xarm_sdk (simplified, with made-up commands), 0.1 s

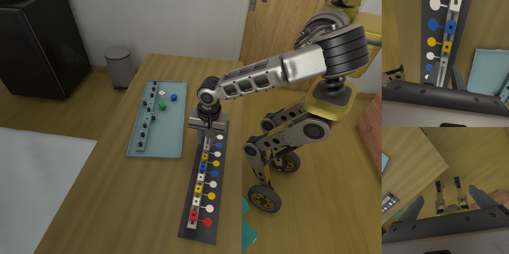R 341 -16 300, 0 0 -100, 0 -100 0, 110. L 207 562 57, 0 0 -100, 93 38 1, 28. Base. Camera -30 984 641, 39 -56 -73, -81 -59 1
right.set_servo_cartesian([341.0, -16.2, 300.4, -180.0, 0.0, -0.1])
right.set_gripper_position(850)
left.set_servo_cartesian([207.2, 562.1, 57.5, 179.7, -0.2, 112.3])
left.set_gripper_position(216)
base.move(0.0, 0.0, 0.0)

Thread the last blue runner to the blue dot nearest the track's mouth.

right.set_servo_cartesian([341.1, -16.1, 300.3, -179.9, 0.0, -0.1])
left.set_servo_cartesian([234.1, 546.6, 65.0, 179.9, -0.1, 107.3])
